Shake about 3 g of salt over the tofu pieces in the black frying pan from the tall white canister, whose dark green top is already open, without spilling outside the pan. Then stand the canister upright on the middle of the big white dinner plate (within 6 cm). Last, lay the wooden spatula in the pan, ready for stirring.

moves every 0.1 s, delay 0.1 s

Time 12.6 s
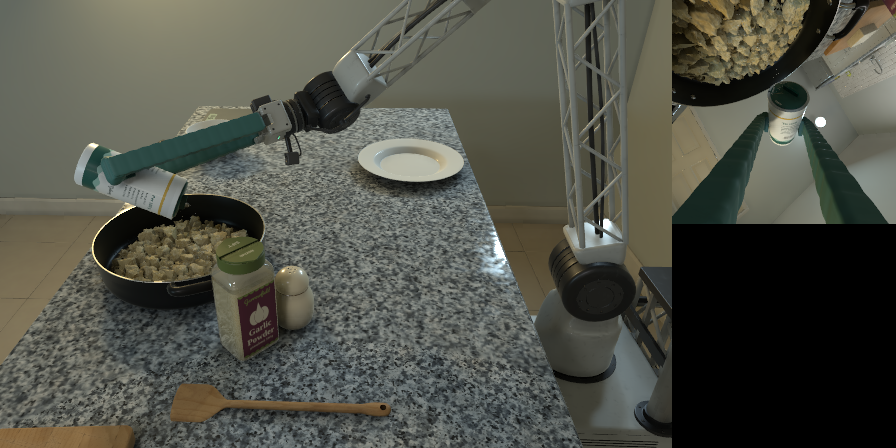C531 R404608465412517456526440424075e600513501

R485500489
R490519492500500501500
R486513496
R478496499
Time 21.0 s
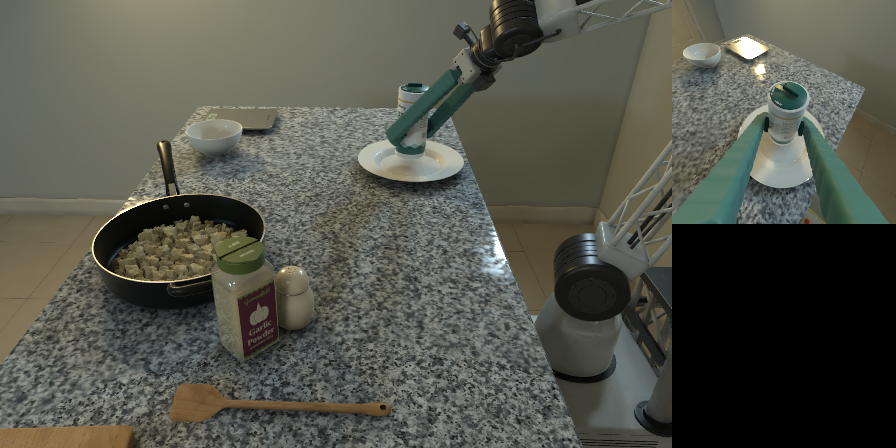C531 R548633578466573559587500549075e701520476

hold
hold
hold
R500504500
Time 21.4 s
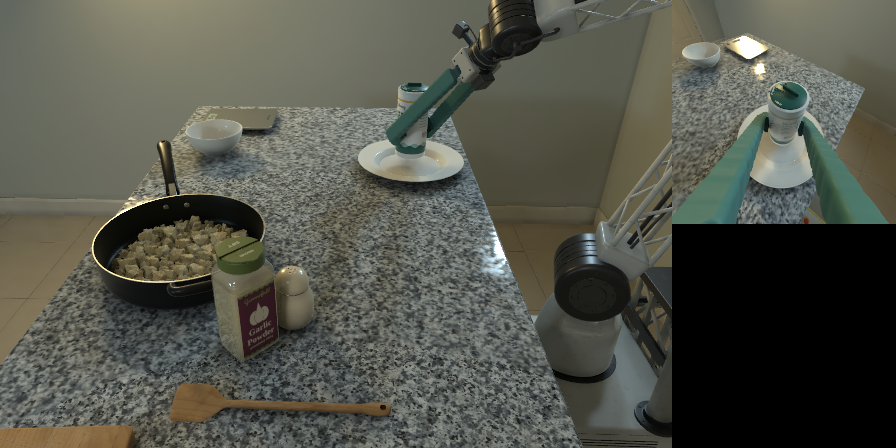C531 R548633578467573559587500549075e700520476

R500509500
R500511500
R501511499
R501510500
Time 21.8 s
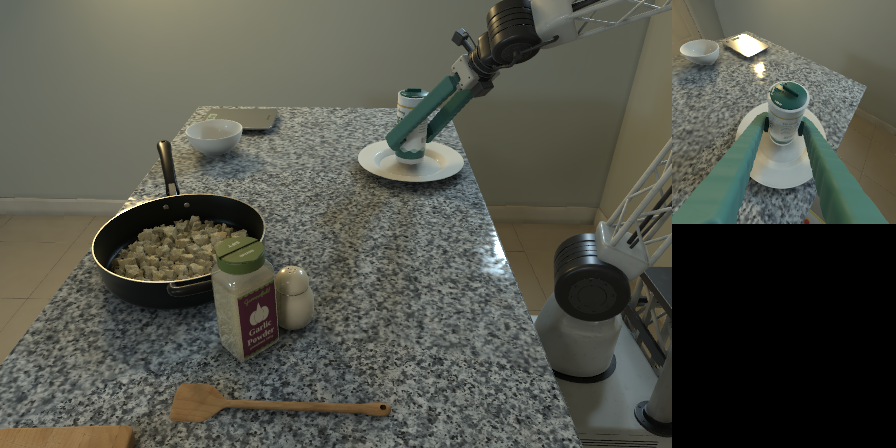C531 R548638578466573559587500549075e699519477

R500508500
R500505500
hold
hold
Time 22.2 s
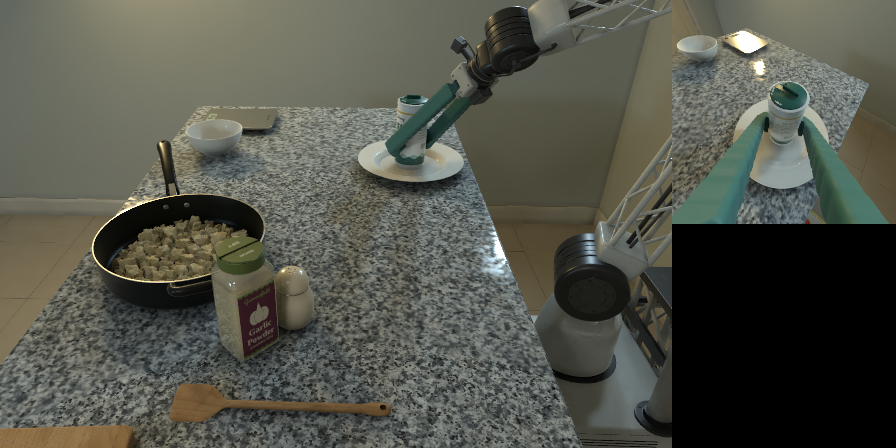C531 R548640578467573559587500549075e697519477

hold
R500499499
R500501500500500500530
R500501500
hold
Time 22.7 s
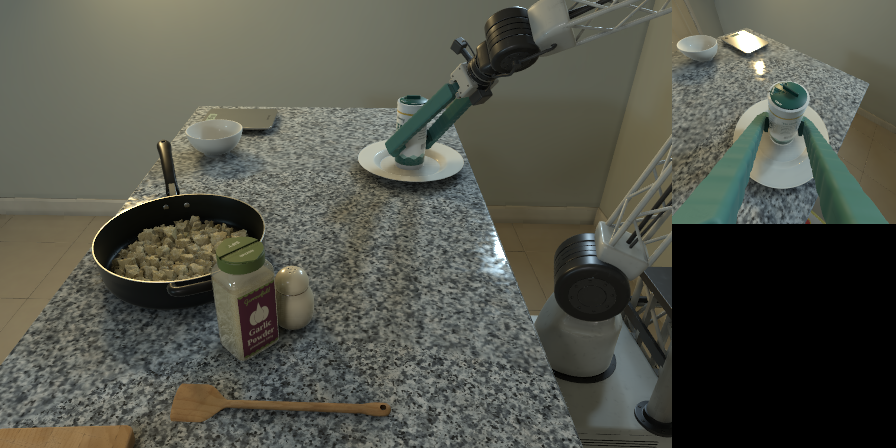C531 R548641578467573559587500549075e697519477

hold
hold
hold
hold
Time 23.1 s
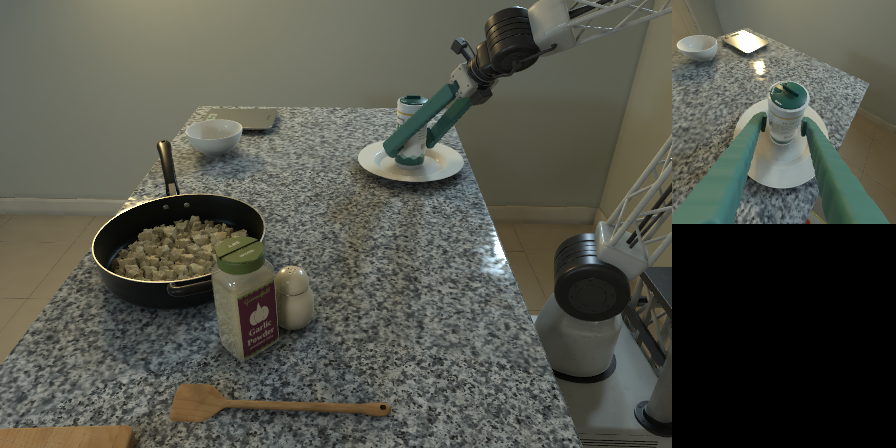C531 R548641578467573559587500549096e697519477

hold
R501498499500500500520
R504490493
R508480486
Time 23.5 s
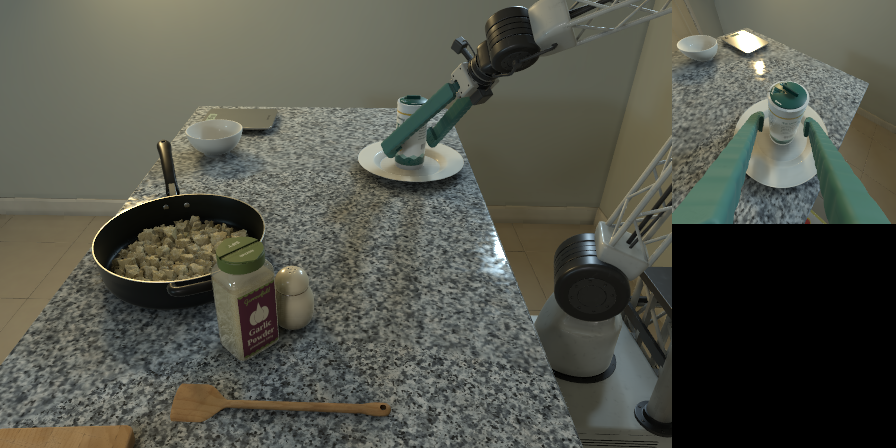C531 R548640578467573559587500549106e698519477

R511471480
R512467477
R512467475
R511469474499499500500
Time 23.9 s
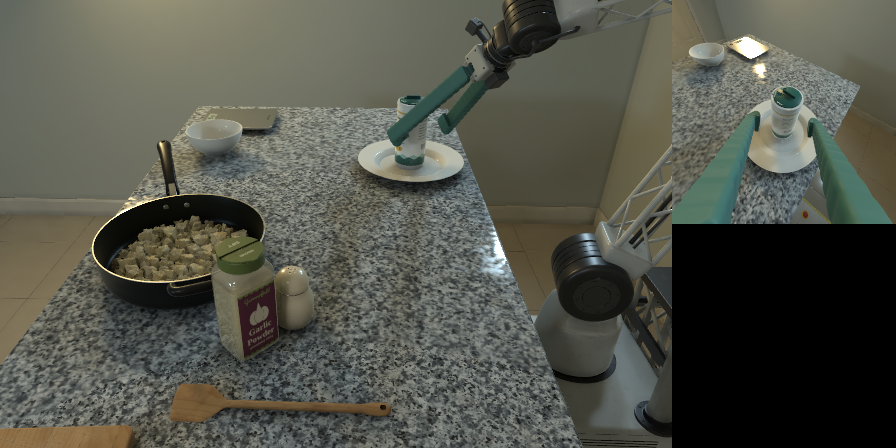C531 R553627569466573560587500549126e710523482

R506476473500496500500
R500484471500494500500
R497490471499493500500
R495493469499492500500
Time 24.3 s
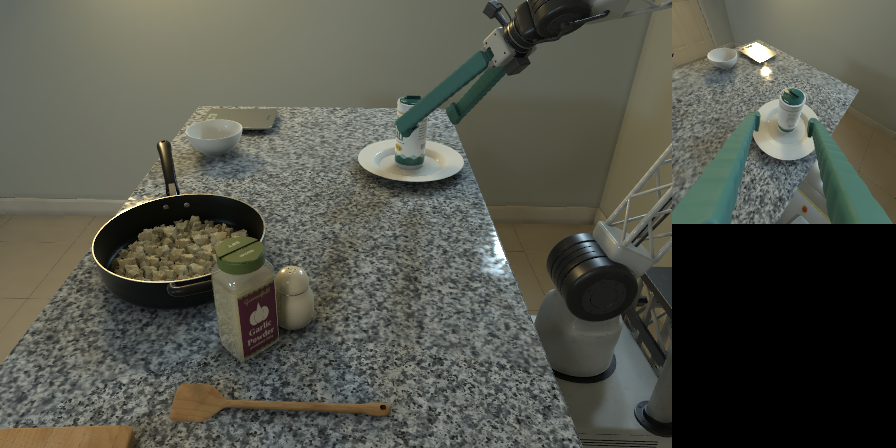C531 R555618557462572559584500554126e721528496

R492497467499490500500
R488501466499488500500
R487502464499488500500
R487503462499487500500
